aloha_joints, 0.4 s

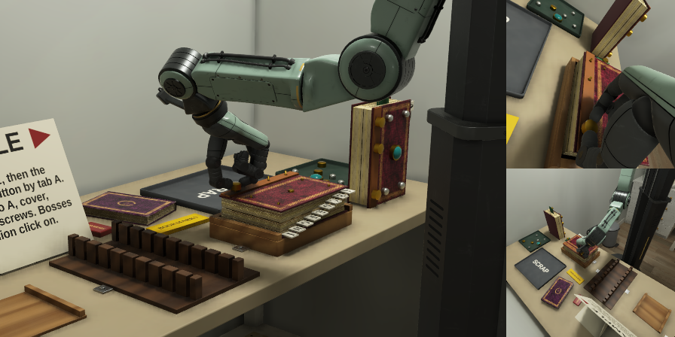R joints -54 15 75 -32 -108 117, 430 290 91, 0 1 -100, 37 -93 -1, 6, tips 22 38 128, 24 73 130, 8 54 76, -13 51 67. Torso joints 825. Base. Camera -1068 545 535, 95 -18 -26, -18 -98 1
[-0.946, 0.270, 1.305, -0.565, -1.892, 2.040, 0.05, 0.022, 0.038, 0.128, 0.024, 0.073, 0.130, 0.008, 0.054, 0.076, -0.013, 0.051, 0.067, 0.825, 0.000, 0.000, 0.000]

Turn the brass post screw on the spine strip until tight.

[-0.926, 0.330, 1.217, -0.509, -1.954, 2.190, 0.00, 0.024, 0.046, 0.125, 0.025, 0.067, 0.127, 0.008, 0.053, 0.076, -0.013, 0.051, 0.068, 0.824, 0.000, 0.000, 0.000]
